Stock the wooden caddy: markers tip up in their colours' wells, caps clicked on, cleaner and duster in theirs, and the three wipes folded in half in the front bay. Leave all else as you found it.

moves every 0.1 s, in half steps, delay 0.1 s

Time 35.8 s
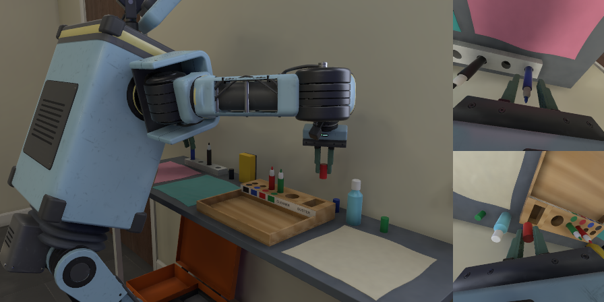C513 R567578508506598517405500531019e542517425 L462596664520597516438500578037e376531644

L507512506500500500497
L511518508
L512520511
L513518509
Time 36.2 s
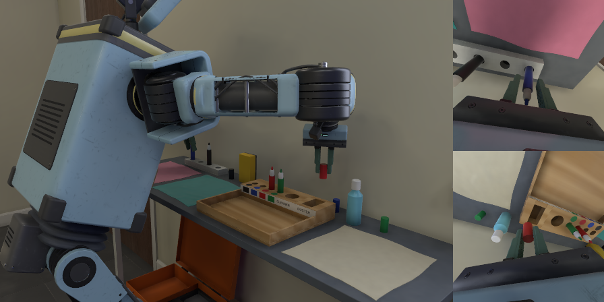C513 R567578508506598517405500531019e542517425 L464599666520597516438500578034e378532645

L509514506
L505508503
hold
L500500500
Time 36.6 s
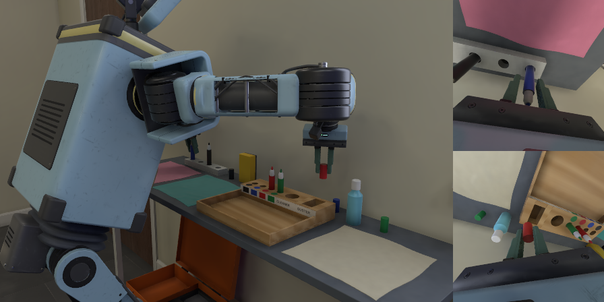C513 R567578508506598517405500531019e542517425 L466601667520597516438500578034e380533645

hold
L500500500500500500481
hold
hold
L500500500500500500492
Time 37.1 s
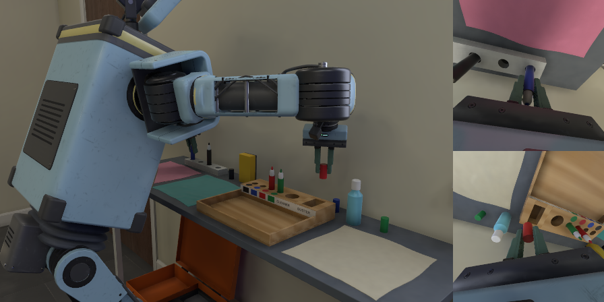C513 R567578508506598517405500531019e542517425 L466601667520597516438500578019e380533645

hold
hold
L500500500500500500504
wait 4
L500490500
L500480500
L500470500
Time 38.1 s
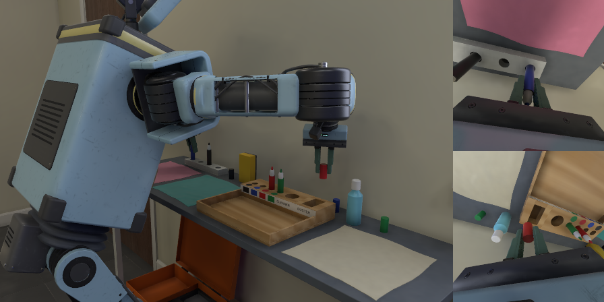C513 R567578508506598517405500531019e542517425 L466600667520597516438500578019e380533645

L498464500
L497456495
L497454487
L490460469498502500500e484476501
